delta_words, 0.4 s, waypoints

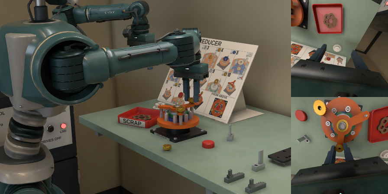R 142 441 1598, 1 100 1, -82 1 58, 25. L -26 362 1808, 1 100 0, -66 0 75, 80. Base. Camera 554, -1 26 97, 100 4 0

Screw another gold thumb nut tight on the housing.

R right 0 tipaway 1 cw 49 close 8 L right 0 B500500500
